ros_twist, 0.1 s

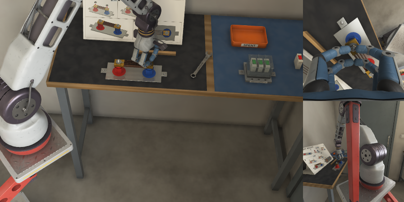R 793 30 913, 0 -1 -100, -96 -28 0, 10, tips 18 -13 130, 18 13 130, -18 8 130, -18 -8 130. Base. Camera 66 -836 2095, 41 46 -78, 77 -63 3

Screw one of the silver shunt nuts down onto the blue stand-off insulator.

twist: {linear: {x: -0.035, y: -0.025, z: 0.001}, angular: {x: -0.02, y: -0.01, z: 1.96}}
gripper: {position: 0.016}
thumb: {thumb_x: 0.000, thumb_y: -0.032, thumb_z: 0.001}
index: {index_x: 0.000, index_y: 0.024, index_z: -0.002}
middle: {middle_x: 0.000, middle_y: 0.021, middle_z: -0.001}
ring: {ring_x: 0.000, ring_y: -0.014, ring_z: -0.003}
cmd_vel: {linear: {x: 0.000, y: 0.000}, angular: {z: 0.00}}
